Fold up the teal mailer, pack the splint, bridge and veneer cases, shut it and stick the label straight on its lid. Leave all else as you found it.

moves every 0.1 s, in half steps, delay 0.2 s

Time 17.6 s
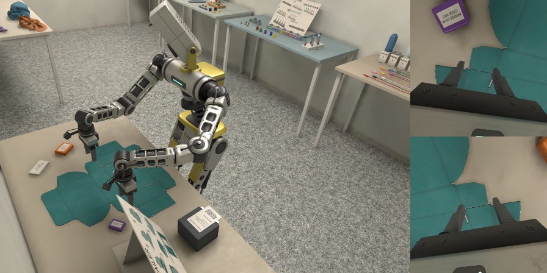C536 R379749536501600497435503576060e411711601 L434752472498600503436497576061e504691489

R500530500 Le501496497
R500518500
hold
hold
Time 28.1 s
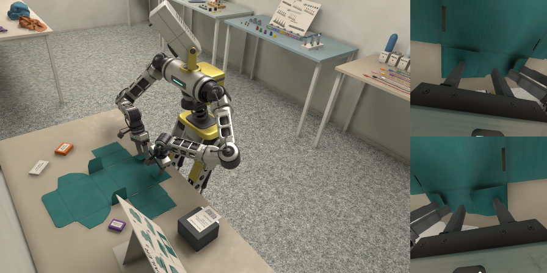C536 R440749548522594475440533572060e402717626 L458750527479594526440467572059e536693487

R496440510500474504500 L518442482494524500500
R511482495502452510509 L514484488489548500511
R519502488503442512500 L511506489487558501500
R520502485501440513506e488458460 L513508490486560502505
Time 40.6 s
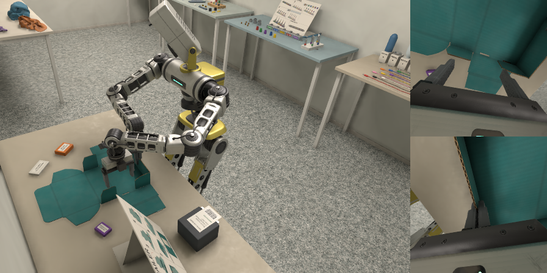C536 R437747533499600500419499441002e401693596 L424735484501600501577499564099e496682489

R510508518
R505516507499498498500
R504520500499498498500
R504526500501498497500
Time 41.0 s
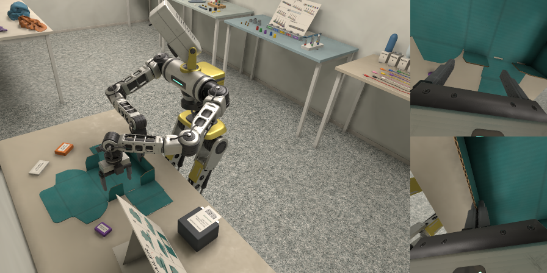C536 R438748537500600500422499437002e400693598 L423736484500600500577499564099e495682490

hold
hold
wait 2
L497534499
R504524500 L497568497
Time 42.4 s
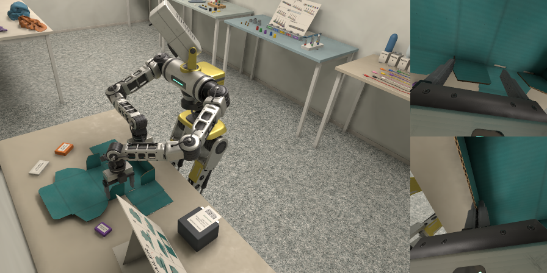C536 R438748537499600499423499436002e400694598 L425748486500600500577500564100e497688491

L535472531
L538478534503500497492
L541486535
L543494536503500497497
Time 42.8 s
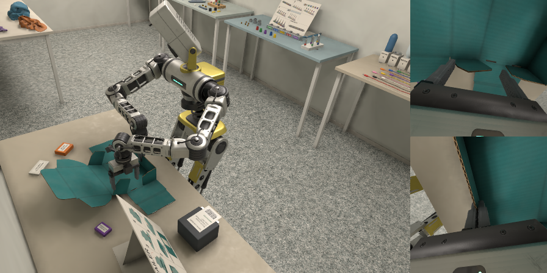C536 R439748537500600500424500435002e400694598 L432739491499600499577502564090e505685486

L541504535
L536514530
L527524523503500497500
L517532515
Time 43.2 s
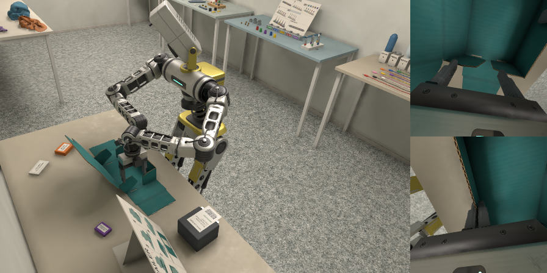C536 R439748537500600500424500435002e400694598 L439737498499600499576502564088e510685485

L509530507
hold
hold
R503516501502502499510 L509526501506500493492
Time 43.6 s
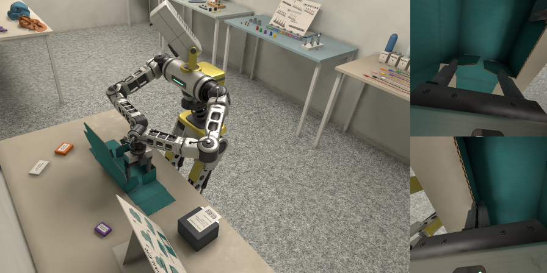C536 R439748537500600499424499435002e400694598 L442738501497600498576504564087e514686485

R506508504502500499515 L510526502
R508480503
R503448503 L507524501
R487434510500510500500
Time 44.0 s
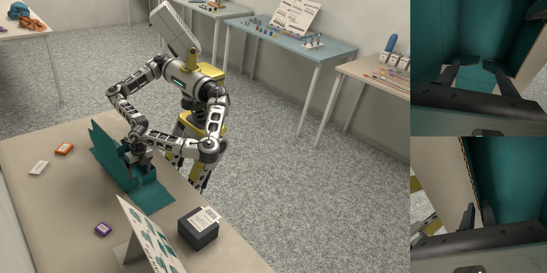C536 R440748538500600500424500435017e400695598 L443739501497600499577503564079e514686485

R466434523500524500492
R437454541500542500500e457480553
R418476558501558497490e450488577
R408486566502564499500
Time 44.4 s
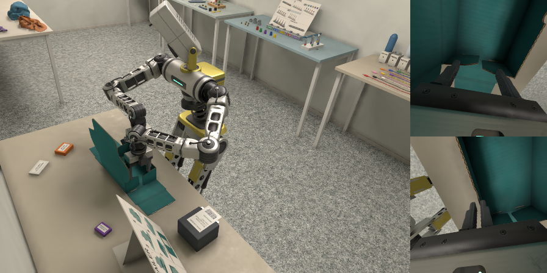C536 R436735542500600499417499445009e397690600 L443739502498600499577502564078e514686485

R406490565502566499500
R407496563500566500500
R409504562500564500500
R409518557502564499500
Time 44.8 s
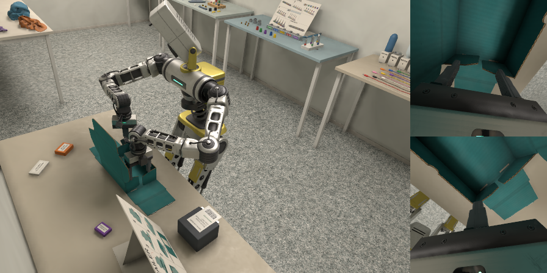C536 R414731558500600499400500496000e385688624 L443739502498600499577502564078e514686485

R412528554502566499500
R411536552503566501500
R413540551501564502500
R413542551500564500500
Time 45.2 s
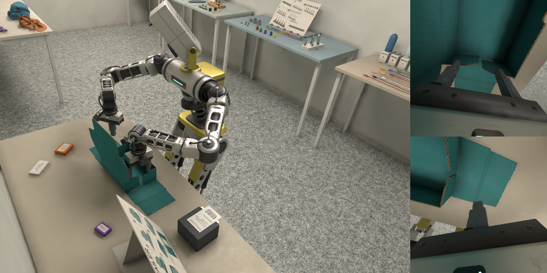C536 R395736571500600500410500544000e384689642 L443739502498600499577502564078e514686485

R418538547500560500500
R449524528500538500500e502494530
R482510510
hold
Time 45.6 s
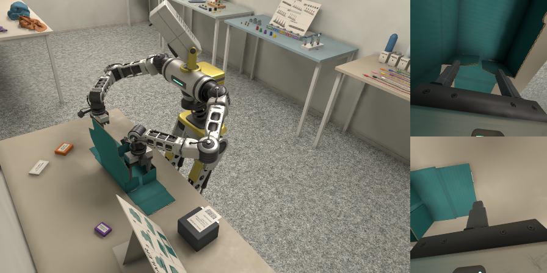C536 R380743581500600500433500575000e385690652 L443739502498600499577502564078e514686485

hold
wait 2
R500500494
R500502494
hold
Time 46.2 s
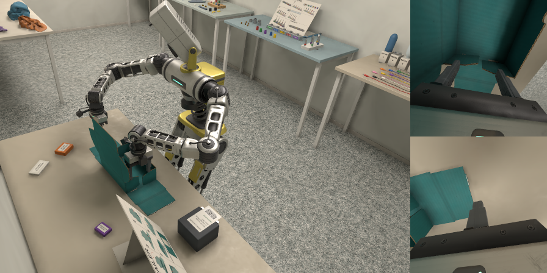C536 R379744581500600499435500576000e385689653 L443739502498600499577502564078e514686485

R499502498
hold
hold
R501538502502502499500
R502572504
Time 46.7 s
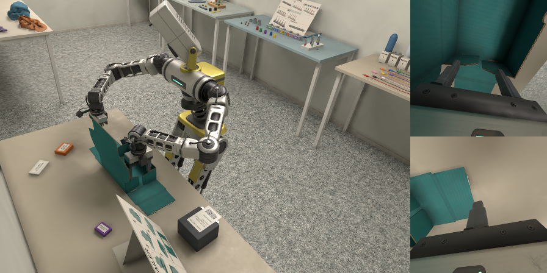C536 R379744581500600499435500576000e385689653 L443739502498600499577502564078e514686485

R502570504
R500546500
R499524498
hold
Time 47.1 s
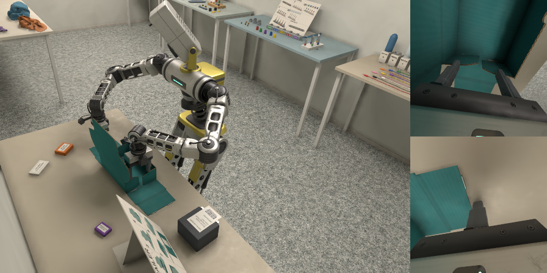C536 R380756581500600500435500576000e386693653 L443739502498600499577502564078e514686485

hold
R506508493
R510506487
R514504481
R516500480500500500500
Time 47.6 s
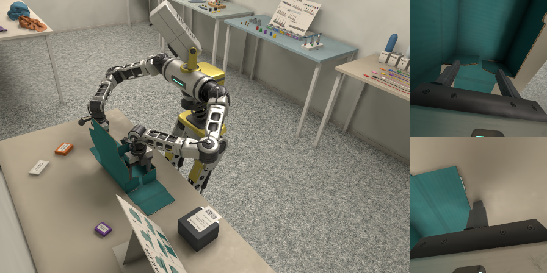C536 R380757581500600500436499577000e386694652 L443739502498600499577502564078e514686485

R512486486506500504500
R512468486509498507500
R516454480506498504500
R518448475
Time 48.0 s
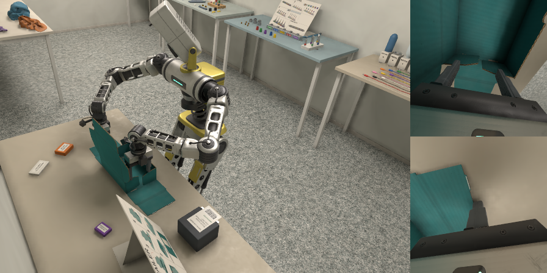C536 R381755579497600504436495577000e386694648 L443739502498600499577502564078e514686485

R524448468493500494500
R524456468486500488500
R505482491484500487500
R482510518486500488500
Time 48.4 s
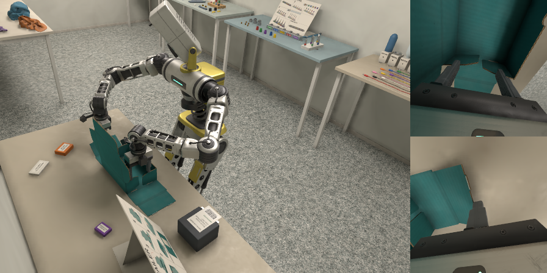C536 R385744576497600504436495577000e384691645 L443739501498600499577502564078e514686485

R474532526490500491500
R480546519491500493500
R488556512492500492500
R492556508493500494500e507510517
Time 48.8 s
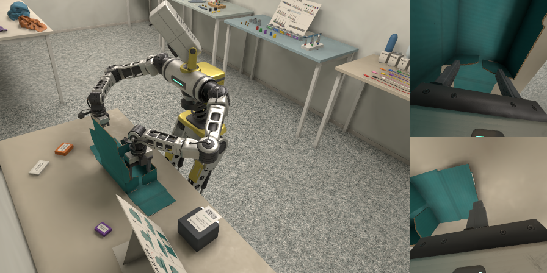C536 R382746578504600496436506576000e385692652 L443739501498600499577502564078e514686485

R502536495494500496500
R511512485497500497500
R516484480492500492500
R514468481489500489500
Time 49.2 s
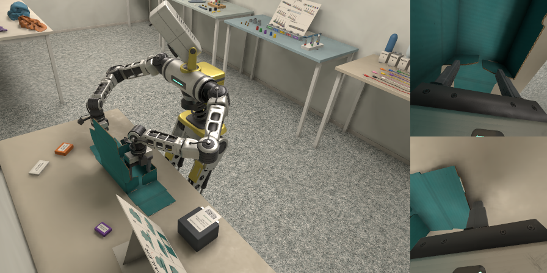C536 R382756579509599490436513576000e387694655 L443739501498600499577502564078e514686485

R511474485
R507490491497500497500
hold
R502502495
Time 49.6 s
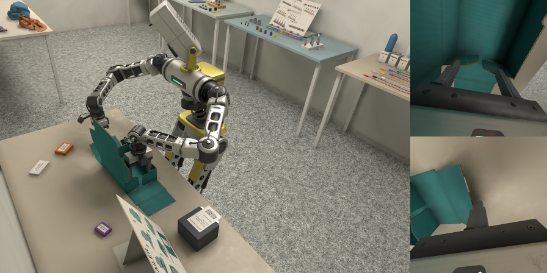C536 R384751577513598485437520575000e387694656 L443739501498600499577502564078e514686485

R503498492497500499510
R514474481490500491500
R527446467482500484520
R537438459476500478500
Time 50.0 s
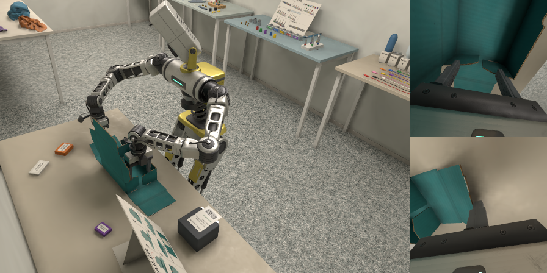C536 R384750577514598484437521575009e387693657 L443739501499600499576502564078e514686485

R542442454470500474525
R544454449466500471500
R547466446466500471524
R549484441469500472500
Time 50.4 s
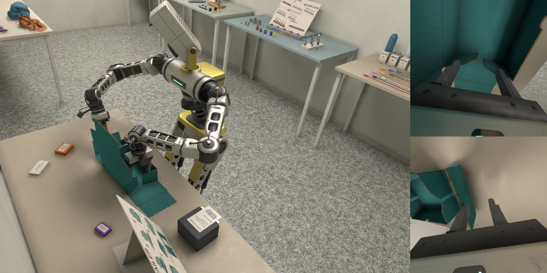C536 R390739569527591468442542570052e387693658 L443739501498600499576502564078e514686485

R554500436472500475500
R554508436479500481500
R550512438486500488494e508526462
R546516444504498505500
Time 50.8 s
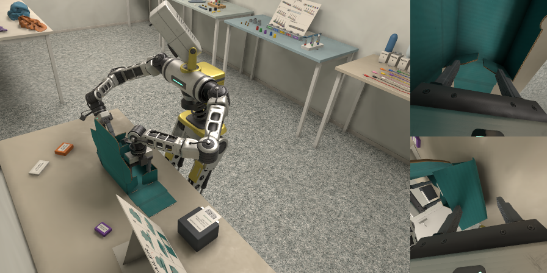C536 R401734557544573448453568556076e389699656 L443739501499600499577501564078e514686485

R539520453523498519493
R524518470533500527500
R509518485537500532494
R502518495540500533500
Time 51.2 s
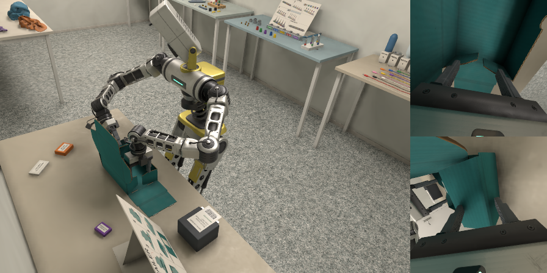C536 R412737544541577452450563559067e388700641 L443739501499600499577502564078e514686485

R499520498540500533492
R497522499537500532500 L504522500
R496526502537500532492 L504520500
R493536503533500527500
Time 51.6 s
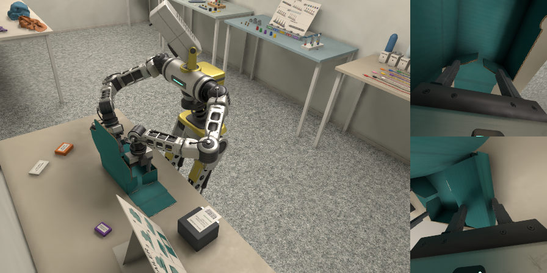C536 R412740544523594474440535572054e388696629 L443739501498600499577502564078e514686485

R493546505527500523488
R489550511520500518500 L504518500
R488546512513500510496
R489528511507500506500
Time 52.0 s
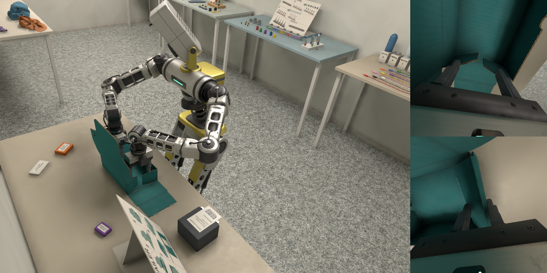C536 R411749545501600499436502577034e391694614 L443739501498600500577501564078e514686485

R490514513506500504488
R491506510506500504500
R492500508506500504490
R493496505506502504490
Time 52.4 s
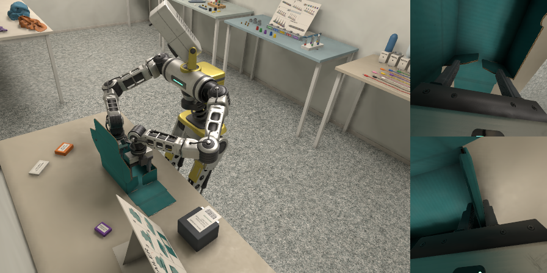C536 R410753546497600503436496576020e392695614 L443739502499600500577501564079e514686485

R496496502506502504493e500490489 L502518499
R496496502506500504493
R496500502509500505495
R496502502509500505495 L501518502
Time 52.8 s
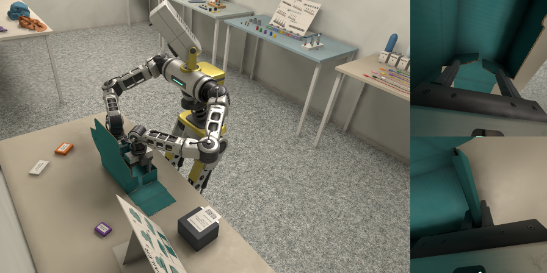C536 R409752547496600505436494576011e391694613 L443739501499600499577501564079e514686485

R496504502509502505495
hold
hold
R496506502495500515507
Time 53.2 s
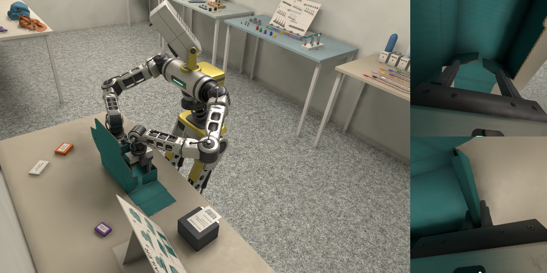C536 R409751547496600505435494576009e391693613 L443739501499600499576502565079e514686485

R494508500484500524500
R493508499476502532500
R493504499471502529507
R495504498470500528500
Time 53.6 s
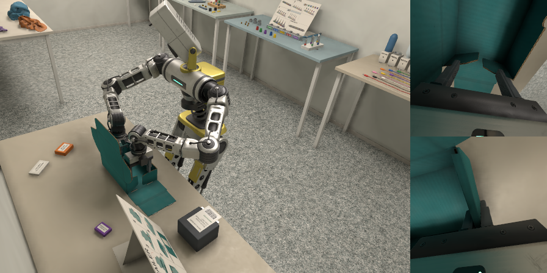C536 R409752547488599496436495576010e390694617 L443739502499600499577501564079e514686485

R495502498471500525500
R495500498472500520500e496506526
R497502497475500519500
R497508499486500514500
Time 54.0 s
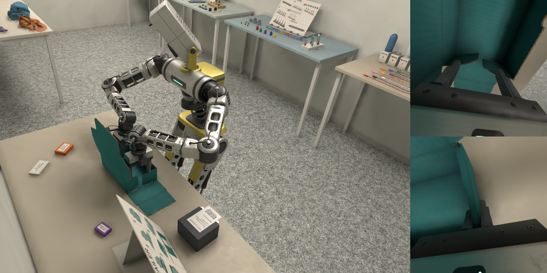C536 R408752546469592475436499577009e389696623 L443739502498600500577501564078e514686485

R499514498496498510500
R499520498501500508500
R500522500503500507500
R500526500506500508500
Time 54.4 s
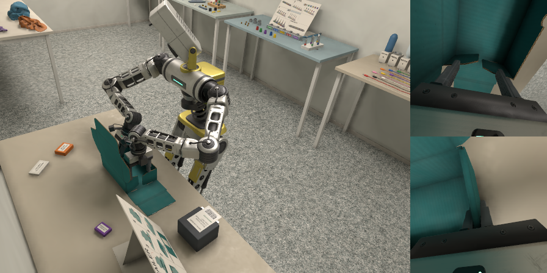C536 R408753546463588469436500577009e389697623 L443739502498600500577501564078e514686485

R500528500506500510517
R500526500506500508500
R500524500506500508500
R500522500506500510500
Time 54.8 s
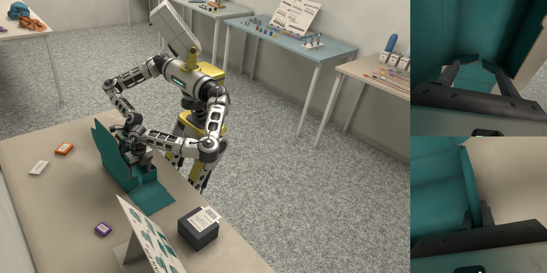C536 R407753546460587472436495577026e390697621 L443739502498600500577501564078e514686485

R498522501507500512500
hold
hold
hold
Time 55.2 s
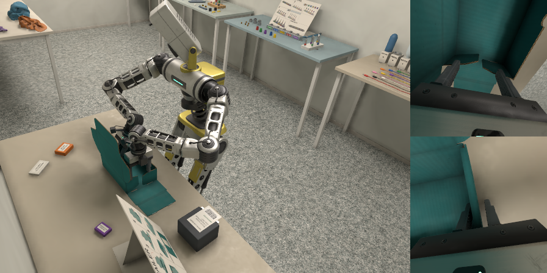C536 R407753547457587476435489576026e390697619 L443739502498600500577501564078e514686485

hold
R503520497496502500497 L505484496501498497500
R504516494490502496500 L506454493501492497488
R504512494487502495497 L505454481500476500500
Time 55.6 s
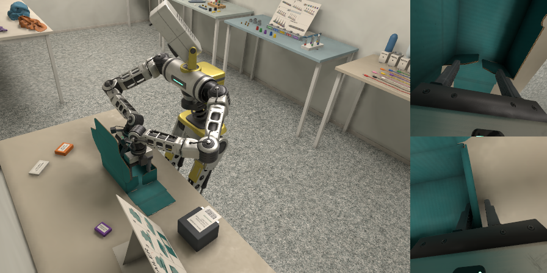C536 R407753547457587476435489575026e390697619 L443739502498600500577501564078e514686485

R497510499487502495500 L509478470501458497485
R472510512490502498497e487494536 L514498460502446499500
R444510526e481484549 L515504457500440500486
R427512533499500503497 L516506456500440500500
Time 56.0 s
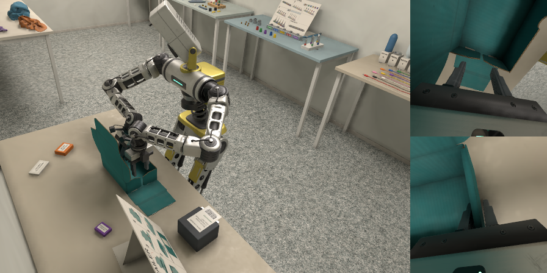C536 R408753546462588470435498576021e389698623 L445731498500600500565500576053e515683484

R426512535 L515508457500440500487
R426512535498500501497 L515510459500440500500e521496498
R430512534 L514512462500440500490
R454512524501502502497 L512518467499440498500
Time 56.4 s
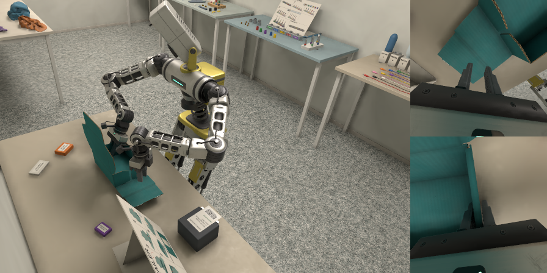C536 R395753552462587468435500576015e386693634 L449732489499600500525500597026e520683483

R479512511 L511526474499440498493
R493512503499500503497 L509530479500438500500
L509534485500438500492
L509538490500440500500
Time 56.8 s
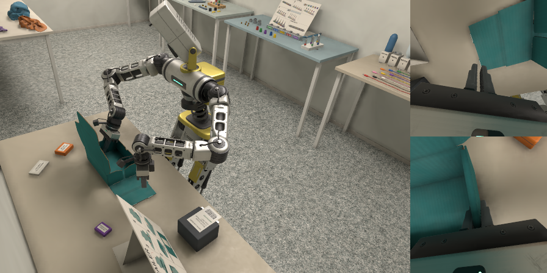C536 R386753556462587469436500577009e384691641 L452737481500600500474500597008e524685483

L507538491500444500500
L502524495500466500500
L499508498500488500500
hold
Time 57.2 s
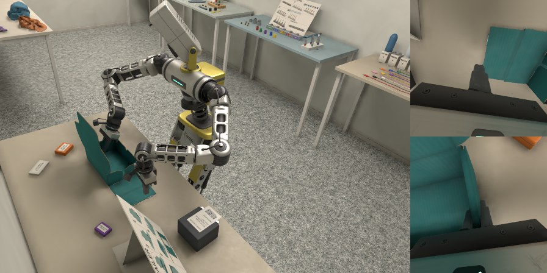C536 R386753557463587469436500577009e384691641 L454744479500600500439500580000e525688484

hold
R496510502495500498495 L496524502504502505500
R496510502489502494500 L494546502510502509500
R496508502 L496556502513502510500
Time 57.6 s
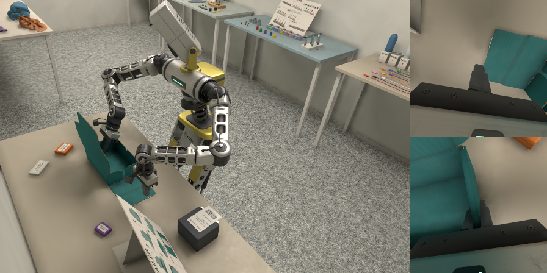C536 R386753557463587468436501577009e384691642 L453745479499600500435499576000e526689485

L494550502511502511500e509514505
L490534508508502508500e502510504
L485512517507502506500e496504502
R498510501502500504500 L482484520509500507500
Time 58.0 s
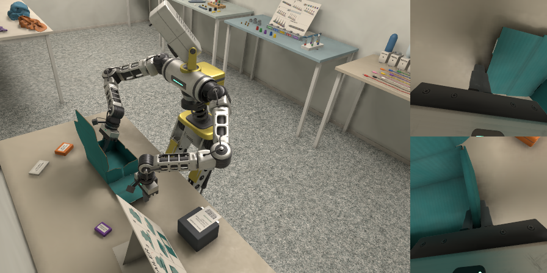C536 R386753557465587465437506578009e384691644 L453755479493599508437489577000e527692486

R498510501505500507500 L485466515510500509500
R499512498505500507500 L488474514508500508500
R499512498505498507500
hold
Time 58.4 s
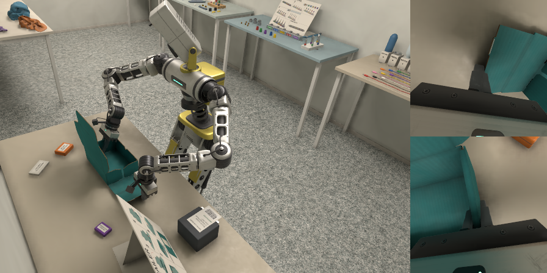C536 R385753557463587468437502578009e384691642 L450753482488598514438481576000e527692485

hold
L485470515509502507510
L472442527520502516529
L462434538527502523500
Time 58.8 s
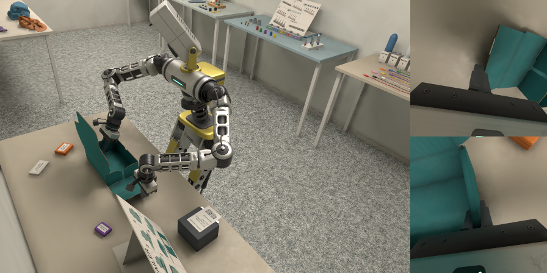C536 R386753557461587470437499578009e384691641 L450752483487598515438480576000e528691485

L461442542532500526525
L457452548535500527500
L453466554535500527523
L448484558532500526500
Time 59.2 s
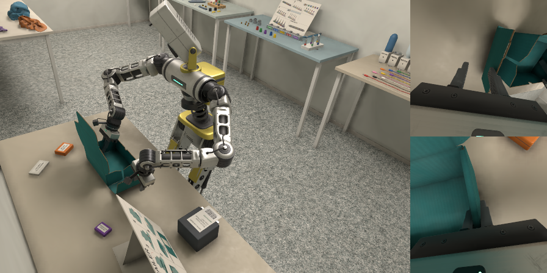C536 R385753557461587470437499578009e384691641 L442738491471589536444454569053e529691485

L447500561529500523500
L446510562523500519500
L449514560514500512494
L453516554494500496500e460504504
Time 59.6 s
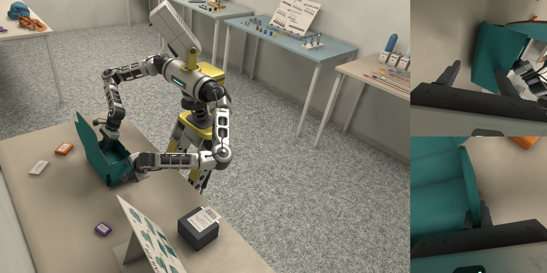C536 R385753557461587470437499578009e384691641 L433734502457573553454432557076e527696487

L463520546476500480496
L476518530466500471500
L488518514463500468494
L496518502461500469500
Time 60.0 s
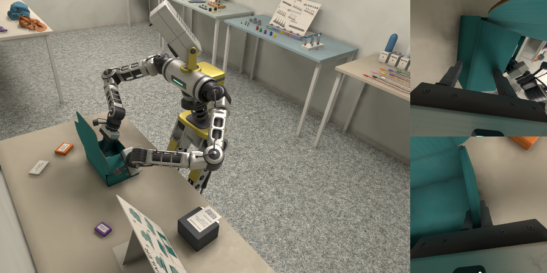C536 R385753557461587470437499578009e384691641 L423738515460578549451437560068e515697489

L499520498461500469492
L500522496461500469500
L502526495463500468491
L504536494467500473500
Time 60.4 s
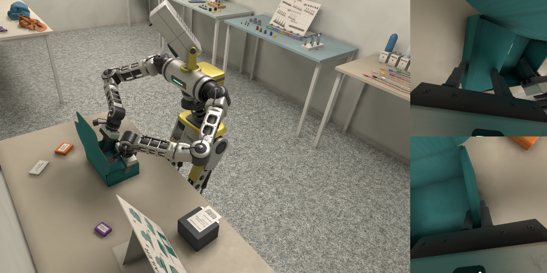C536 R385753557461587470437499578009e384691641 L422741516478594527441465573055e505693489

L505546491473500477488
L506550489480500484500
L510548487487500490496
L510530487492500492500
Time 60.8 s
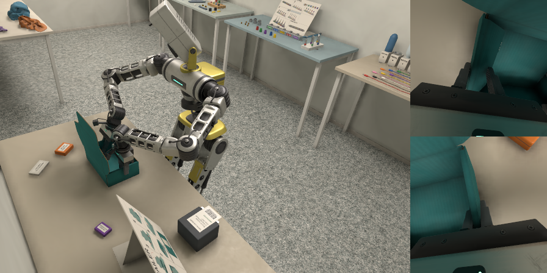C536 R385753557461587470437499578009e384691641 L423747515497600503437496578034e493691493

L512514486495500493488
L512508486496500495500
L510508487492500492490
L509504490492500490490
